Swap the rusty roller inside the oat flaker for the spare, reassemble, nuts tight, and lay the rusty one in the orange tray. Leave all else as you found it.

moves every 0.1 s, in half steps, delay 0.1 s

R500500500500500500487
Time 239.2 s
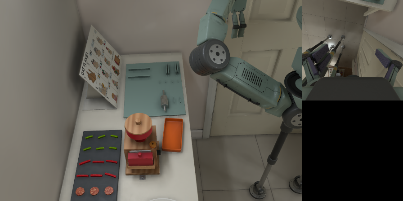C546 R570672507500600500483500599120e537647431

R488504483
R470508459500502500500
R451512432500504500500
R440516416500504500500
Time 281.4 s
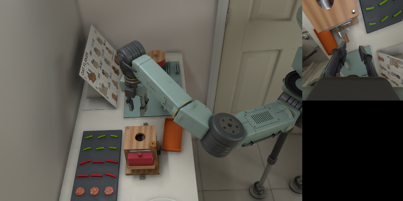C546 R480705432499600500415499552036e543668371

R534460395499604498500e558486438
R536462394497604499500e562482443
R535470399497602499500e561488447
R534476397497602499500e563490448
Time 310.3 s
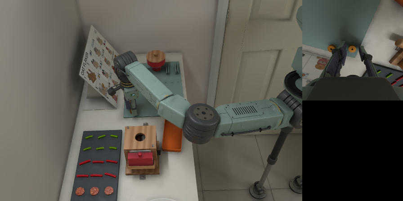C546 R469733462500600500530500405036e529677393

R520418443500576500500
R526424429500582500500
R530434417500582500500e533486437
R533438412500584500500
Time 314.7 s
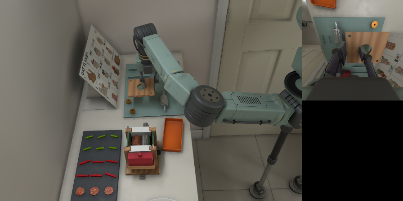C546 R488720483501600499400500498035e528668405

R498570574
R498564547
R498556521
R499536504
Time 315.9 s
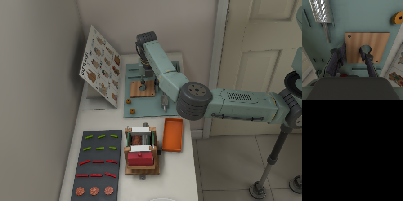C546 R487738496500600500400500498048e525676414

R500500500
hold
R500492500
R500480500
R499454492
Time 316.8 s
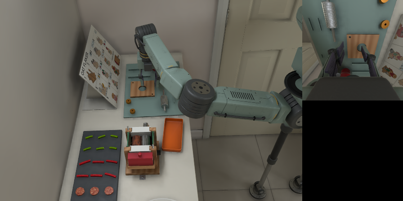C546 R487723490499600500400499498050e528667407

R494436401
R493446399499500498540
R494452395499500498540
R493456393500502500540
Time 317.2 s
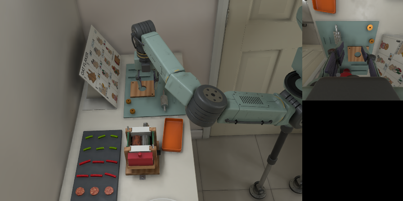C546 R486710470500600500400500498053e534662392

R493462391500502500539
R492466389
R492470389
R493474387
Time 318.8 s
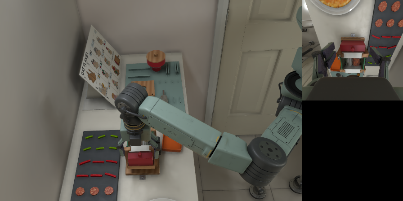C546 R481710388500600500400500500096e561670352

R501530502
R500514500
hold
hold
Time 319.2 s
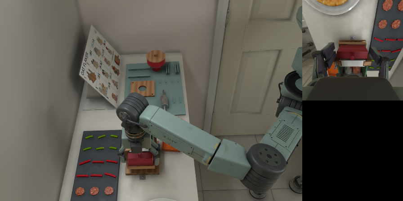C546 R481716388500600500400500500096e561672351

R500498500500500500476
hold
hold
hold
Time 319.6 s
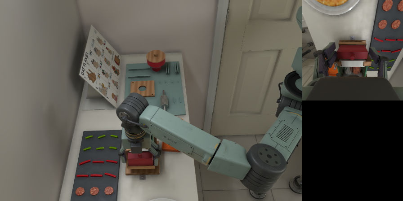C546 R481716388500600500400500500084e561672351

hold
hold
hold
hold
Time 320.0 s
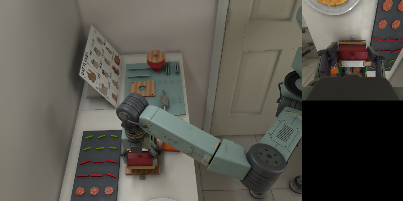C546 R481716388500600500400500500081e561672351

hold
hold
hold
hold
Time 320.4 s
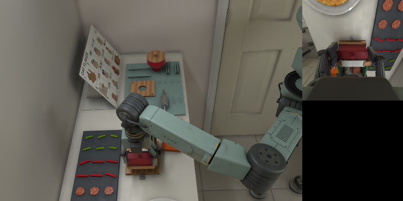C546 R481716388500600500400500500081e561672351

R500480500
R500458500
R501442502
R501438502
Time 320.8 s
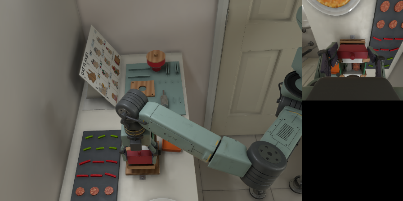C546 R481709388500600500400500500081e561669353

R500438500
R501440497
R515452495
R532468490
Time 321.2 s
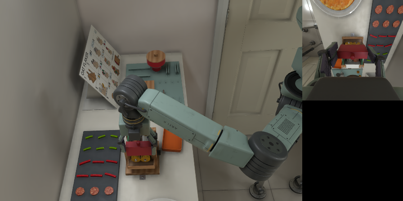C546 R482697388500600500400500500081e561663355

R558500479500498500500
R579528471
R585554469
R581570470
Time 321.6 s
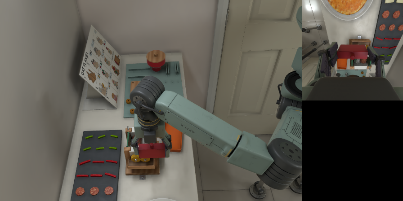C546 R496701383499600499400499499081e574665346

R570584476501498497500
R560592479
R543594484
R532596488
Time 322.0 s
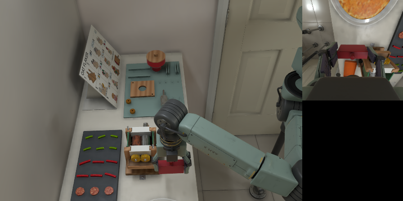C546 R508719378500600500400500498081e587675338

R517580493500498500500
R508560498
R500538500
R498522501
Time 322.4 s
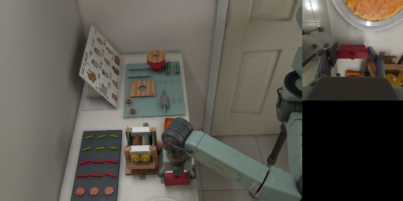C546 R510732378500600500400500497081e589682335

hold
hold
R500504500500500500515
hold
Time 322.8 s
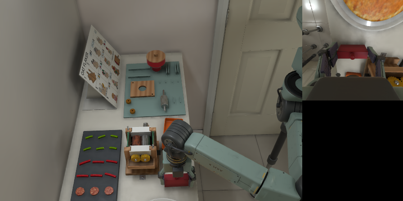C546 R510733378500600500400500497082e589682335

hold
R500498500
hold
hold
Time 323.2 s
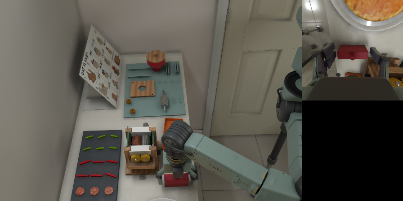C546 R510733378500600500400500497096e589682335

R500496500
R500480500
R500460500500504500460
R497432503500526500460
R494410508500550500460e496440514
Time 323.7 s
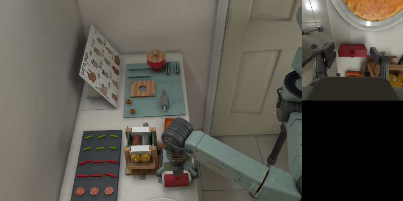C546 R510728378500600500400500500094e589679336

R486398517500566500460e484430522
R479398528500570500460
R468408544500572500460
R457422556500570500500
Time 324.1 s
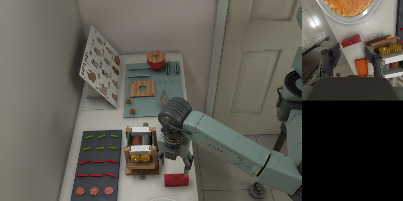C546 R507707382500600500410500544063e583668341

R446440569500570500500
R439460580500570500500
R433482586500572500500
R433500586500570500500e414500559
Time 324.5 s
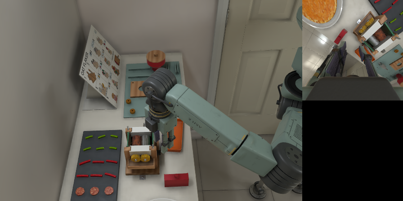C546 R496696397500600500443500582036e565665351

R435518586500570500500e429490560
R441530579499566503500e440496555
R454542561499554503500e455514537
R470548537501538502500e470524518
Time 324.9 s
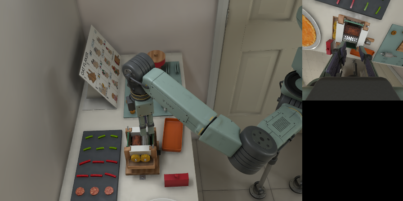C546 R483700414500600500488500599036e551665363

R485552513501518502500
R497550503501506502500
R500536500
R502522499500500500477
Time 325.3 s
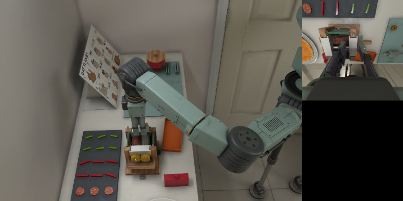C546 R481710417500600500500500600036e550670362

hold
hold
hold
hold
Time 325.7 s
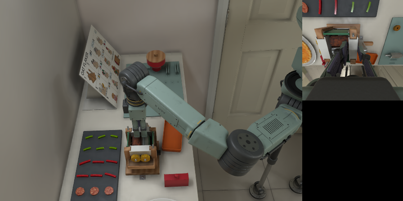C546 R481712417500600500500500600024e550671362

R499500498
hold
hold
hold
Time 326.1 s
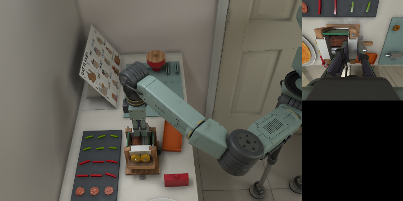C546 R481712417500600500500500600023e550671362

hold
hold
hold
R499482498
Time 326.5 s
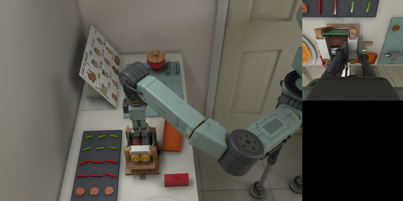C546 R481712417500600500500500600023e550671362

R499462498
R499446498
R500442500
R500436515
